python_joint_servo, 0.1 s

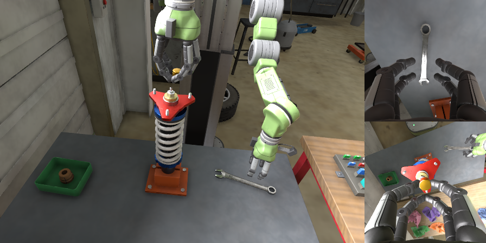R joints -16 28 75 14 112 156 49, 595 -59 459, 3 -2 -100, 18 98 -1, 16, tips 18 -16 146, 18 16 146, -18 5 146, -18 -5 146. L joints 5 10 25 54 146 107 -50, 542 241 100, 0 0 -100, 98 -18 0, 40, tips 18 28 146, 18 -28 146, -18 -28 146, -18 28 146. Torso joints 833. Base. Camera 1073 21 726, -75 -8 -65, -16 98 6
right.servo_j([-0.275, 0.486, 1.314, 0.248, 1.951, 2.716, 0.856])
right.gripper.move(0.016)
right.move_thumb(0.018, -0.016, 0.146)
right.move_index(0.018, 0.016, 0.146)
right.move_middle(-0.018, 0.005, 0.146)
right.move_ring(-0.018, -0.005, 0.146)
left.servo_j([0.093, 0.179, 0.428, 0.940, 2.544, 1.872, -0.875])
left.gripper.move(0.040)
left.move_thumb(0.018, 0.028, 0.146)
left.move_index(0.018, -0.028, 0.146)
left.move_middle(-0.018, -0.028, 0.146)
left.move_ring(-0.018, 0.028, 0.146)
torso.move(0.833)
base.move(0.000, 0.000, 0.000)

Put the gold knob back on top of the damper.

right.servo_j([-0.236, 0.540, 1.227, 0.263, 1.972, 2.726, 0.908])
right.gripper.move(0.002)
right.move_thumb(0.018, 0.001, 0.139)
right.move_index(0.018, -0.008, 0.135)
right.move_middle(-0.018, -0.017, 0.133)
right.move_ring(-0.018, 0.017, 0.133)
left.servo_j([0.094, 0.174, 0.432, 0.945, 2.543, 1.875, -0.878])
left.move_index(0.018, -0.028, 0.147)
left.move_middle(-0.018, -0.029, 0.146)
